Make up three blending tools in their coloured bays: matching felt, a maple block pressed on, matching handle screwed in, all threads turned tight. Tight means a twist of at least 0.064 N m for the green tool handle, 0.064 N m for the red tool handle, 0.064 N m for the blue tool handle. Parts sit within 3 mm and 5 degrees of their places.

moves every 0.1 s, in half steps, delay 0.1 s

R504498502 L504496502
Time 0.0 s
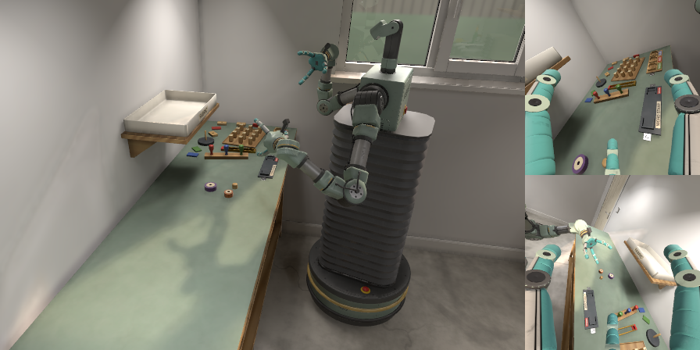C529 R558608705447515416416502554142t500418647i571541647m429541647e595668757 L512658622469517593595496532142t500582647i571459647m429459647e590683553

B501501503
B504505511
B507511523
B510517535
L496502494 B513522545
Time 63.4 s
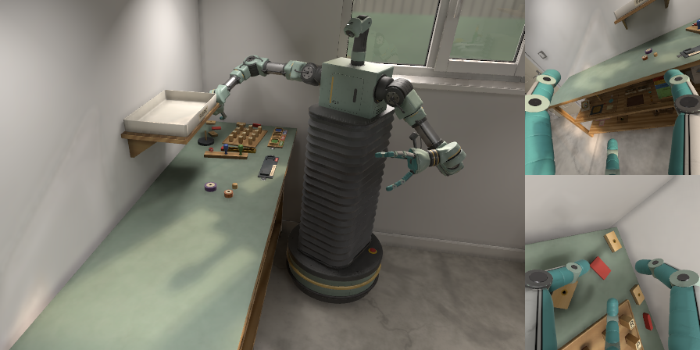C529 R438689774482564574586474543069t500457645i537521645m463521645e493622776 L619658561402518493492496600142t500582647i571459647m429459647e705682619

R496504526494532530500
R496506526494532530500
R494504526493532532500
R494504526493532532500
R494504526493532532500
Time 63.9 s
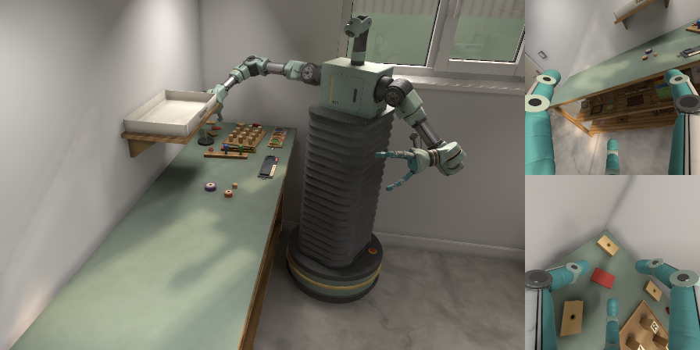C529 R436691780486564575598498520069t500457645i537521645m463521645e493621776 L619658561402518493492496600142t500582647i571459647m429459647e705682619

R494504526494532530500
R494504526496532531500
R494504526496532531500
R494504526496532531500
R494504526496532531500
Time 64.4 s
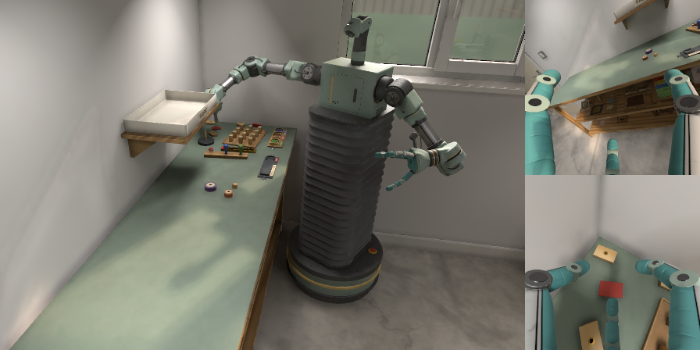C529 R435692786489564576597523494069t500457645i537521645m463521645e493622776 L619658561402518493492496600142t500582647i571459647m429459647e705682619

R494504526496530531500
R494506526496532531500
R494504526496532531500
R494506526496532531500
R494504526498532532500
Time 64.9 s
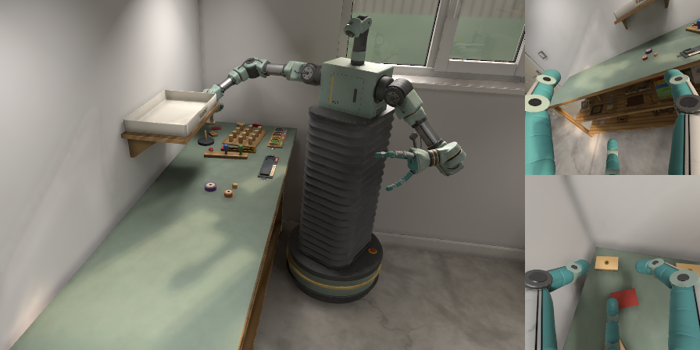C529 R433694792493564576584545470069t500457645i537521645m463521645e492624776 L619658561402518493492496600142t500582647i571459647m429459647e705682619

R494506526498532532500
R494506526498532532500
R494506526498530532500
R494506526498532532500
R494506526498532532500
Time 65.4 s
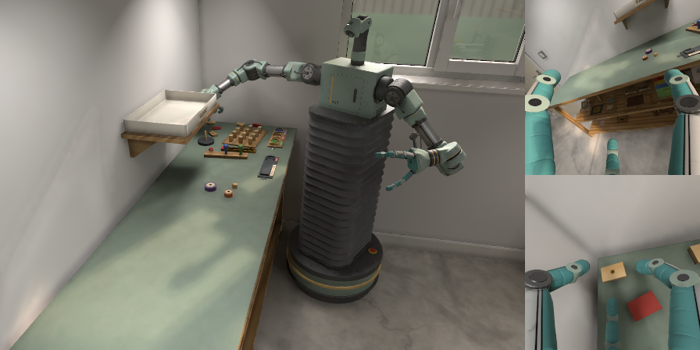C529 R431696797496564577560563451069t500457645i537521645m463521645e492627775 L619658561402518493492496600142t500582647i571459647m429459647e705682619

R494508526498532532500
R494508526500530532500
R495510524500532532500
R495510524500532532500
R497512524501532530500
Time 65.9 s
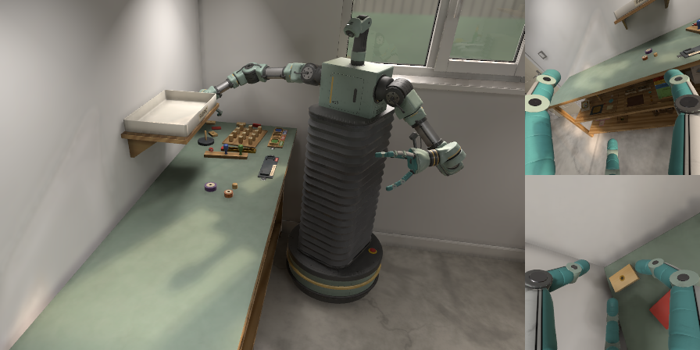C529 R429699803499564577528574439069t500457645i537521645m463521645e492631774 L619658561402518493492496600142t500582647i571459647m429459647e705682619

R497514524499528528500
R496516520501524524500
R496512516501518520500
R499510508501512513500
hold
